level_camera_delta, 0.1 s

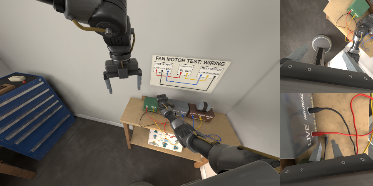R 231 719 545, 27 96 4, -14 9 -99, 32. L -64 247 318, 0 100 0, 98 0 22, 110. Camera 772, 0 65 76, 100 0 0

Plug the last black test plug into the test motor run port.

R501524502499500500500 L500500501
